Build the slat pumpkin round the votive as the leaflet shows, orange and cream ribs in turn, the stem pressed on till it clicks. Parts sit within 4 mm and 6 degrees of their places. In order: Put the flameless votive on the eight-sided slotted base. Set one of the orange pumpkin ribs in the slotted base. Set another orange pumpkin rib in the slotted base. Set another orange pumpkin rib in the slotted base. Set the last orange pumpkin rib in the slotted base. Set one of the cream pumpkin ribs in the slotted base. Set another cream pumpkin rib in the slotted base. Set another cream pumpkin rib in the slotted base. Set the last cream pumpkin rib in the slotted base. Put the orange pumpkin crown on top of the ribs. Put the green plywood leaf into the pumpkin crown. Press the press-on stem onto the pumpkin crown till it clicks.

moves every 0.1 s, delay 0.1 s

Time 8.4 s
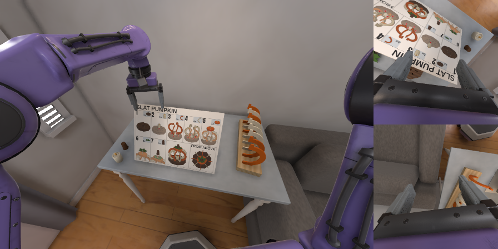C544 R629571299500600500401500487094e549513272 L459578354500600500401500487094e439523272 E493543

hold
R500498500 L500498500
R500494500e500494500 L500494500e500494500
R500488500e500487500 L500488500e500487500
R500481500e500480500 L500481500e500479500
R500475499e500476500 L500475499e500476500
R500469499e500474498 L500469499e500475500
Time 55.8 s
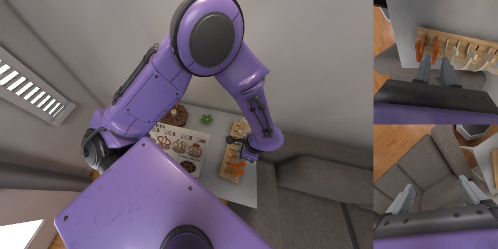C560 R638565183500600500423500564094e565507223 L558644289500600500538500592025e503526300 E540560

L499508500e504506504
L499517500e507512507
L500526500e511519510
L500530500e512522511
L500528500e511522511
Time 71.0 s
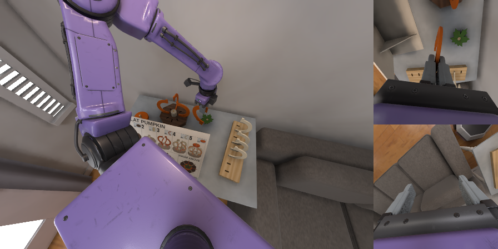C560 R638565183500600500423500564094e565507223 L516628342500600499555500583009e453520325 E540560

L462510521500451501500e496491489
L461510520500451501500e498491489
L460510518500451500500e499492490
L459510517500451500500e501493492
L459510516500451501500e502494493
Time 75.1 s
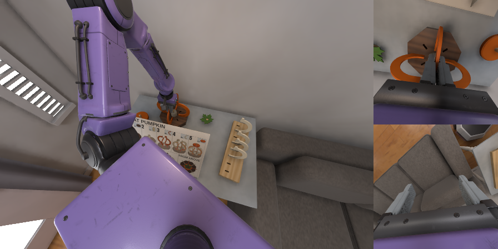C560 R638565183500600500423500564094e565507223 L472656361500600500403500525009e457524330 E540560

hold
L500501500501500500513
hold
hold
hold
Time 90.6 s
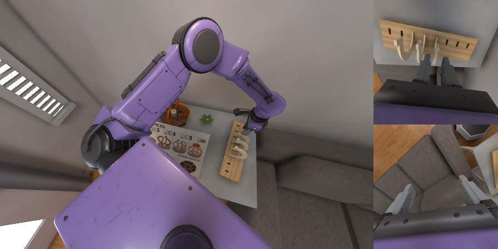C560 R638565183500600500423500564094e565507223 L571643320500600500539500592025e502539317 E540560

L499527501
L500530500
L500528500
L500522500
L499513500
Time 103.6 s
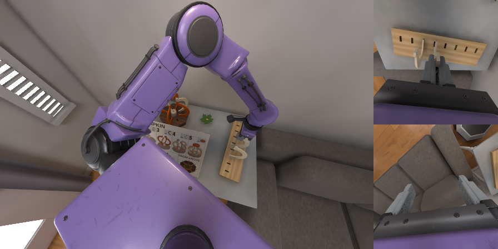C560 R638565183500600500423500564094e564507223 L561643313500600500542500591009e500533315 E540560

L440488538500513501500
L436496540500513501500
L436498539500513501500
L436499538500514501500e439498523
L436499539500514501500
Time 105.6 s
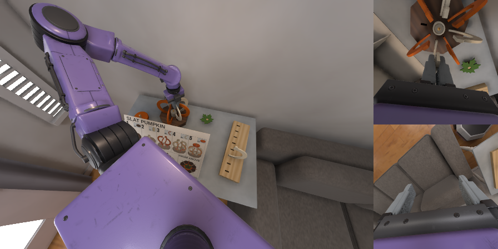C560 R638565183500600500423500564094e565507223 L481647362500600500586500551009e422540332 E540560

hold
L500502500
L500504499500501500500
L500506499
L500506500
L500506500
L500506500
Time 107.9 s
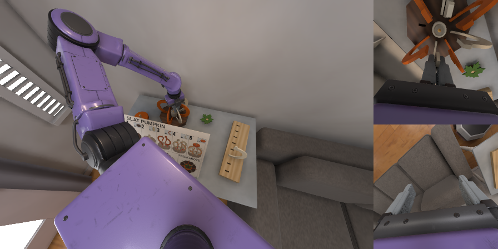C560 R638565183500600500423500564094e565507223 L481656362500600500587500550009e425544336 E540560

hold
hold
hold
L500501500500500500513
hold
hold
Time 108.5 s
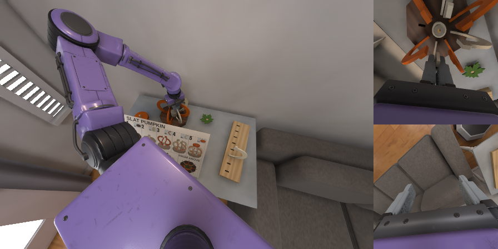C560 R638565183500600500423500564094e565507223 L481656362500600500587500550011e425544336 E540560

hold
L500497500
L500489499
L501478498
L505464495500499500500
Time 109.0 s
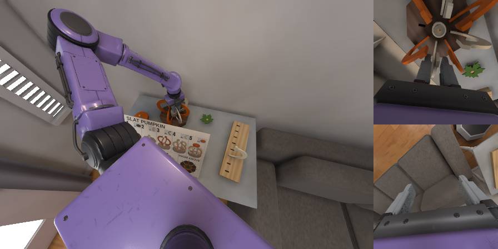C560 R638565183500600500423500564094e565507223 L481655362500600500586500550022e425543335 E540560

L513458489500497500500e499477486
L529463477500493500500e515474491
L543476466500490501503e533475498
L554488458499488501500
L557496456499487500500
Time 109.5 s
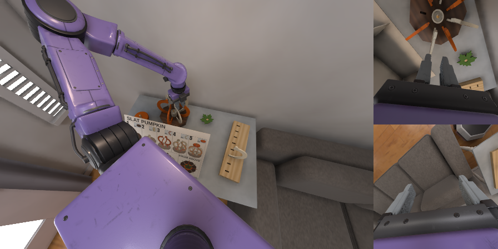C560 R638565183500600500423500564094e565507223 L490640356500600501583499556025e429533331 E540560

L558499455499486500500
L557499455499486499500e562485495
L557499454499487499500e562489491
L558499454499487499500e560493488
L558500455500487499500e560496484
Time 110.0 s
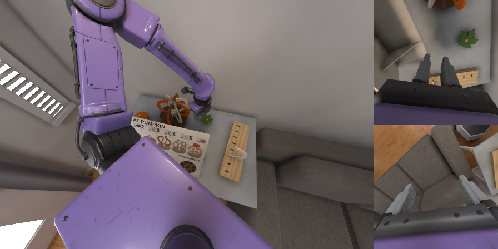C560 R638565183500600500423500564094e564507223 L515638336499600500570500572025e456524329 E540560

L559501455500487499500
L558502455500487499500
L558503455499487499500
L555504457499487499500
L551505460499488499500
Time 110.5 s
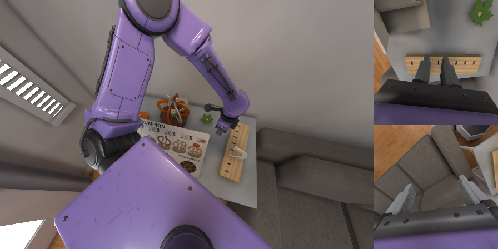C560 R638565183500600500423500564094e564507223 L540639316499600501554500584025e482524320 E540560

L544507465499490499500
L537509471499492498500
L528509479500494498500
L519508486500496499500e516511493
L510505493
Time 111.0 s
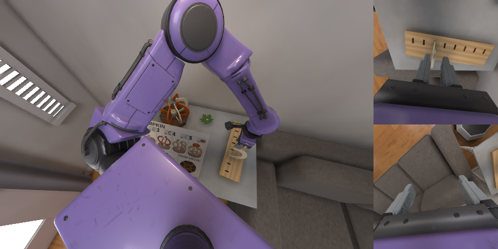C560 R638565183500600500423500564094e564507223 L559642301499600500541500591025e499529310 E540560

hold
hold
hold
hold
L500508500
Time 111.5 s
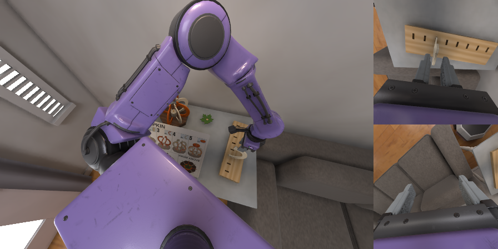C560 R638565183500600500423500564094e565507223 L562643299500600500539500592025e502531309 E540560

L500517500500499500500
L500527500
L500530500
L500527501
L499522500
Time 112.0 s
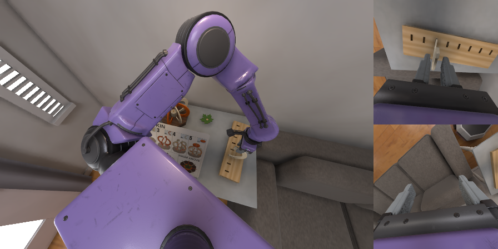C560 R638565183500600500423500564094e565507223 L562651300500600500538500592025e505535309 E540560

L499513500
hold
hold
hold
L500499500500500500475
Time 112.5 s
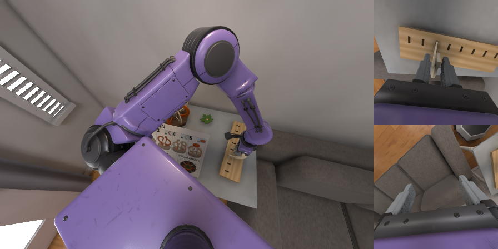C560 R638565183500600500423500564094e565507223 L562657300500600500538500592025e508539309 E540560

hold
hold
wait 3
L500491501
L500481502500499500500
L501469505500496500500
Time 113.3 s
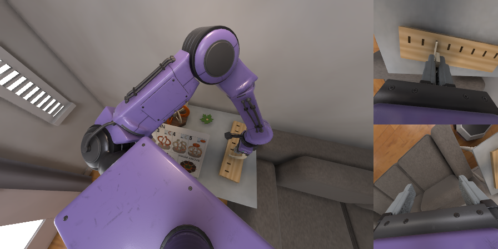C560 R638565183500600500423500564094e564507223 L562656300500600500538500592009e507538309 E540560

L500463511500491500500
L500461526500479500500
L499464541500467500500
L496470553500457500500
L492475556500453500500e483490508
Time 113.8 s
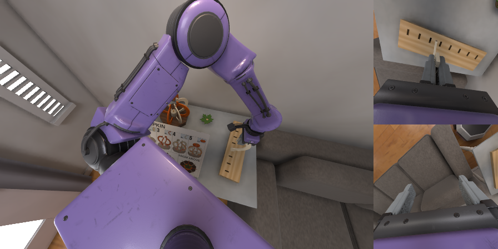C560 R638565183500600500423500564094e565507223 L562641308500600500517500599009e500529310 E540560

L488478557500452500500
L484479556500452500500
L478479554500452500500
L474479552500452500500
L469479549500452501500
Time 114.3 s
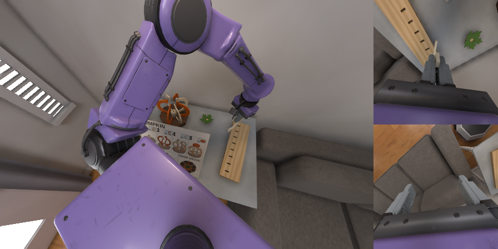C560 R638565183500600500423500564094e564507223 L556630333500600500445500584009e492524313 E540560

L466479547500452501500
L461479543500452501500
L458479540500452500500
L454479536501452500500
L452479533500452501500
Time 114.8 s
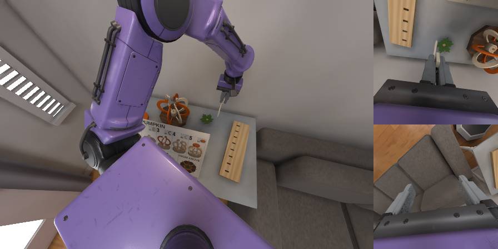C560 R638565183500600500423500564094e564507223 L540621353500600500403500523009e485518312 E540560

L449479529500452501500
L447479525500452501500
L446479521500452500500e482485488
L445479517500452500500e483486486
L443479513500452501500e485487485
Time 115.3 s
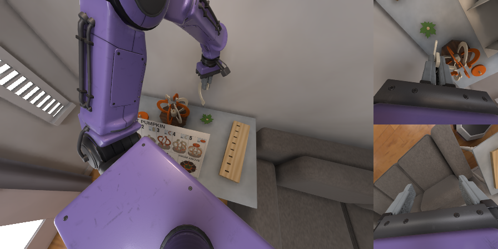C560 R638565183500600500423500564094e564507223 L517612366500600500413500450009e477512307 E540560

L442479510500452501500
L442480506500452501500
L442483503500452501500
L442489499500452501500
L442497497500452501500
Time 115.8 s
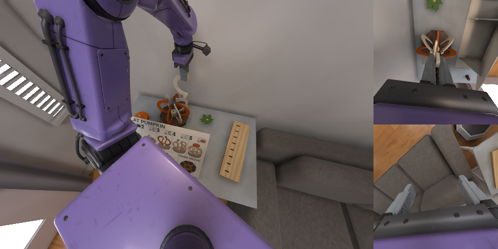C560 R638565183500600500423500564094e565507223 L492603370501600500471500404009e471507300 E540560

L445514494500454501500
L450531493499458501500
L463551493499469501500
L476564495500480501500
L486571497501489501500
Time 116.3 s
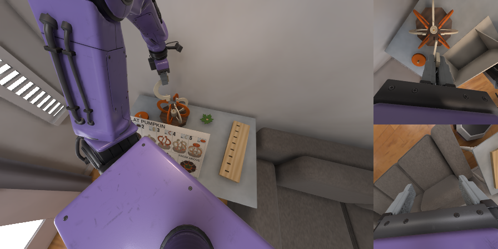C560 R638565183500600500423500564094e565507223 L469610368501600499538499407009e472507300 E540560

L490569498501493500500
L493561498501495500500
L496552498
L498539498501499500500
L500529499
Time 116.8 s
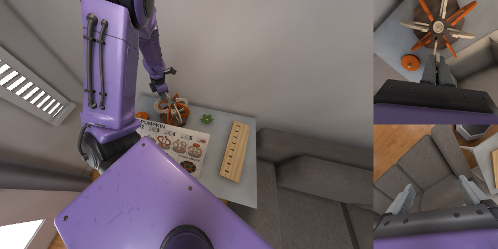C560 R638565183500600500423500564094e565507223 L464639367500600500550500413009e472517317 E540560

L500516500500500500500
hold
hold
hold
hold
L501502500
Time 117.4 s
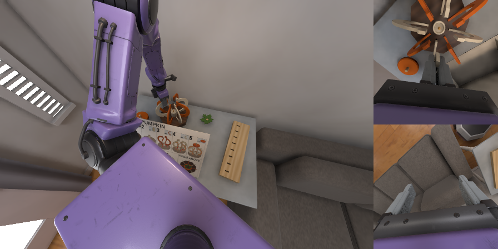C560 R638565183500600500423500564094e565507223 L463647367500600500550500414009e472521323 E540560

L502504500
L501506500
L501506500
L500506500
L500506500
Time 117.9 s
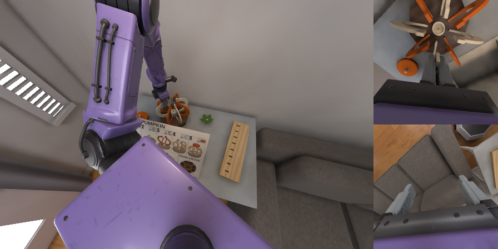C560 R638565183500600500423500564094e565507223 L464649367500600500550500414009e472522324 E540560

L499507500
L500507500
L500506500
L500506500
L500506500
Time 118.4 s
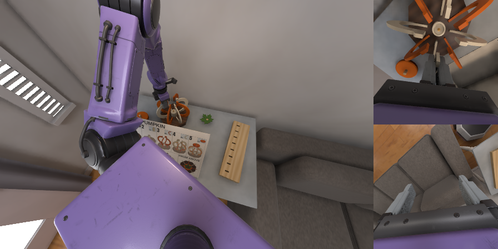C560 R638565183500600500423500564094e565507223 L464652367500600500550500414009e472524326 E540560

L500506500
L500506500
L500506500
L500506500
L500506500
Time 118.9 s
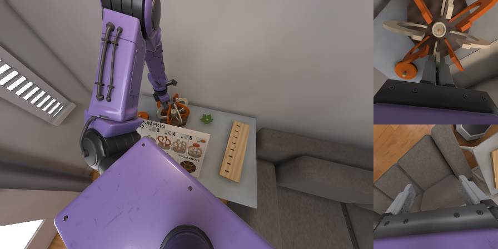C560 R638565183500600500423500564094e565507223 L464655367500600500550500414009e471526328 E540560

hold
hold
hold
hold
L500500501
hold
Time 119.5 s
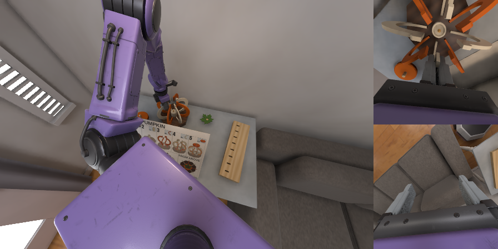C560 R638565183500600500423500564094e565507223 L464656367500600500550500413009e471527329 E540560

hold
hold
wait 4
L500500500500500500513
hold
hold
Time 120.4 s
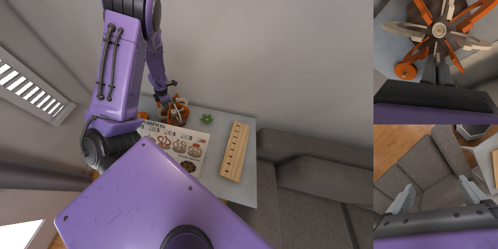C560 R638565183500600500423500564094e565507223 L464656367500600500550500414014e471527328 E540560

hold
hold
L500494500
L499486499
L497472499
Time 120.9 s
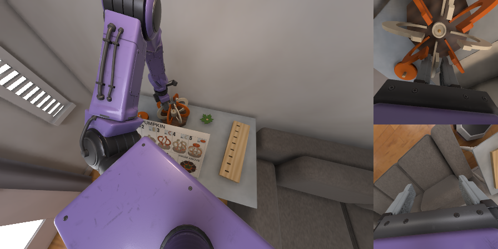C560 R638565183500600500423500564094e565507223 L464655367500600500550500414022e471526328 E540560

L494458499
L480460502
L460476503500499500512
L444503505
L439526507
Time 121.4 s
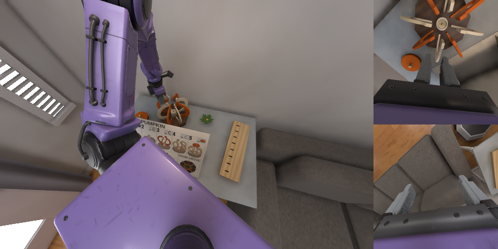C560 R638565183500600500423500564094e564507224 L457641368500600500550500414031e468518321 E540560

L441541507
L444548506
L447548505
L450547504
L455543504
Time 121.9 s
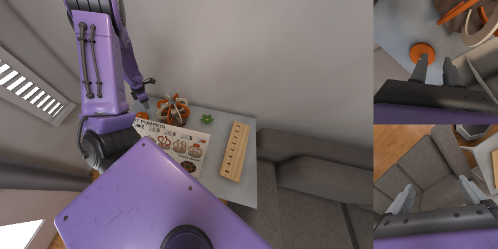C560 R638565183500600500423500564094e565507223 L432657370501600499551499414034e450529333 E540560

L462539503
L471532503
L480525502
L489516501
hold
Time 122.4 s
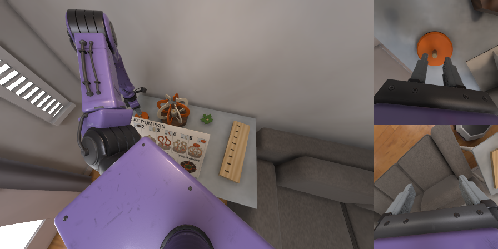C560 R638565183500600500423500564094e565507223 L416674371500600499551499414034e437544340 E540560

L499502501
hold
hold
L500501499
L501507498
L501513497
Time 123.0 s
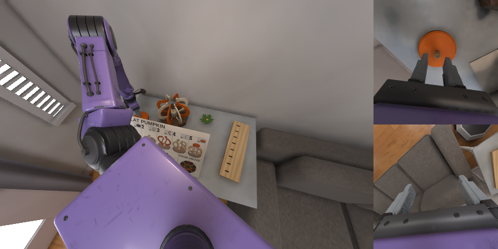C560 R638565183500600500423500564094e565507223 L415676372500600500551500414034e435546340 E540560

L501521498
L500524500
L500523501
L500518500
L500510499
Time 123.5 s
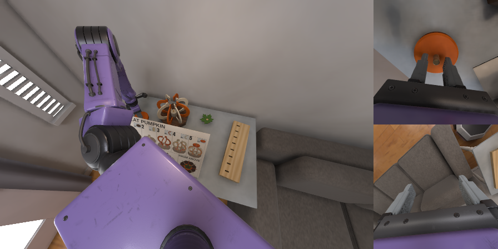C560 R638565183500600500423500564094e565507223 L415684371500600500551500414034e434553342 E540560

L500504499
hold
hold
L500500500500500500466
hold
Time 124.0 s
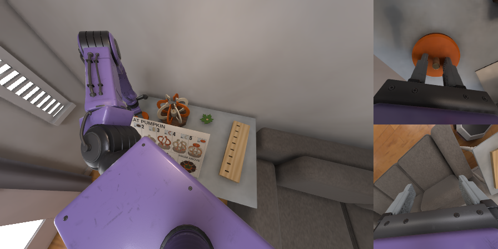C560 R638565183500600500423500564094e565507223 L415687371500600500551500414034e433555343 E540560

hold
hold
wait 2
L502490500
L504479500
L510463501
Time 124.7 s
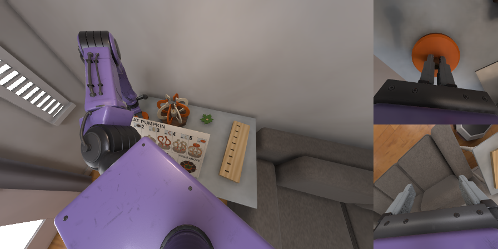C560 R638565183500600500423500564094e565507223 L415686371500600500551500414013e433554343 E540560

L517453500
L526444501e526452484
L532439501
L536437501
L539437501
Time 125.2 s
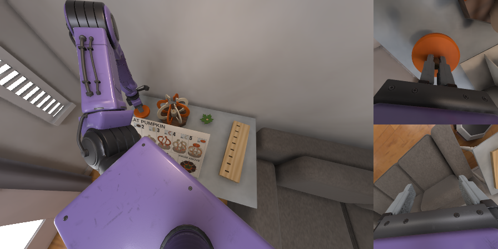C560 R638565183500600500423500564094e565507223 L423666371500600501551500414013e442536337 E540560

L543440501
L547444501
L554454501
L562464502
L566476502
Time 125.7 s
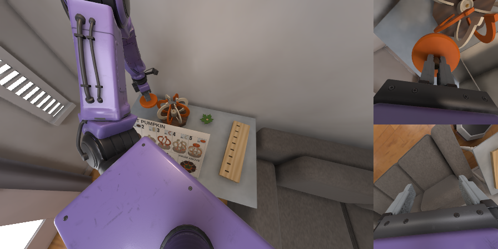C560 R638565183500600500423500564094e565507223 L443640372500600501551501414013e461519323 E540560

L566486503
L558497502
L548507501
L533514500
L520516501
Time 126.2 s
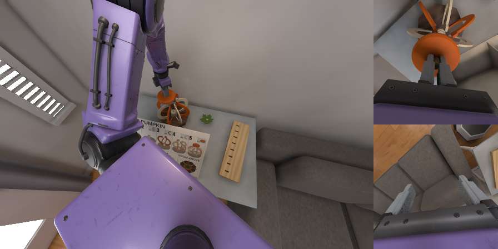C560 R638565183500600500423500564094e564507223 L469634373499600500551500414013e477518316 E540560

L509512500
hold
L500501500
hold
hold
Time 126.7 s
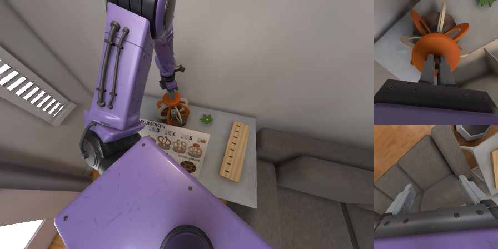C560 R638565183500600500423500564094e565507223 L475638373500600500551500414013e479520318 E540560

L500500500
L500502500
L499504499
L499506499
L499506499
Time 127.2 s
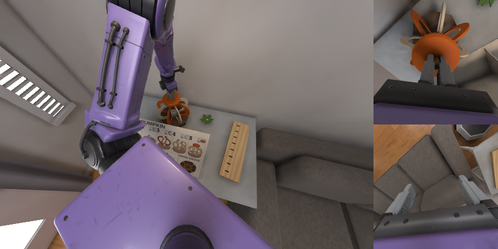C560 R638565183500600500423500564094e565507223 L474639373500600500551500414013e479521318 E540560

L500507499
L500506500
L500506500
L500506500
L500506500
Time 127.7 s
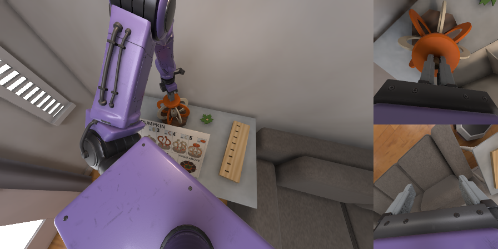C560 R638565183500600500423500564094e565507223 L474642373500600500551500414013e479522320 E540560

L500506500
hold
hold
hold
hold
L500500501
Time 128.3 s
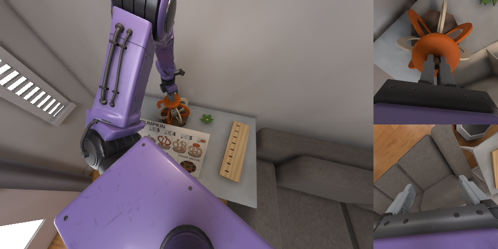C560 R638565183500600500423500564094e565507223 L474644373500600500551500414013e479523321 E540560

hold
hold
hold
hold
L500501500500500500517
hold
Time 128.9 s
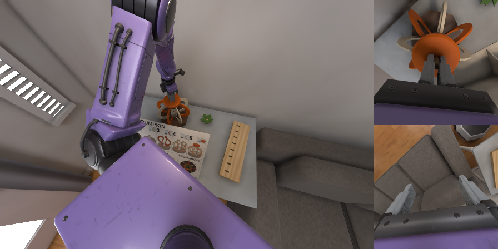C560 R638565183500600500423500564094e565507223 L474643373500600500551500414013e479523321 E540560

hold
hold
L500498499
L502491498500501500500
L507485498500504500500
